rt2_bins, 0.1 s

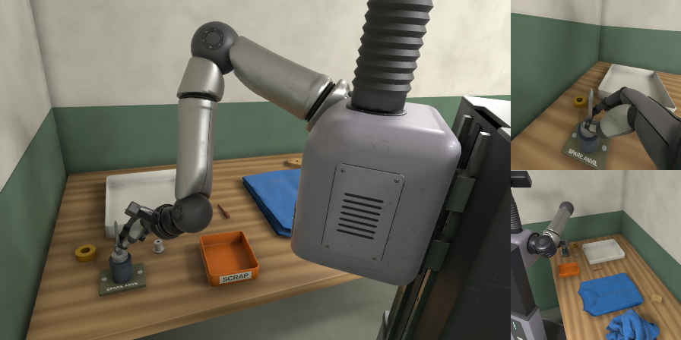R 471 -5 94, 55 43 -72, 62 -78 0, 1, tips 14 30 104, 14 49 105, 5 38 53, -8 36 47. Base. Camera 68 414 526, 27 -86 -43, -94 -33 7

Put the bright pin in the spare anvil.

0 128 128 127 128 128 128 255 128 128 128 128 128 128 128 128 128 128 128 128 128 128 128
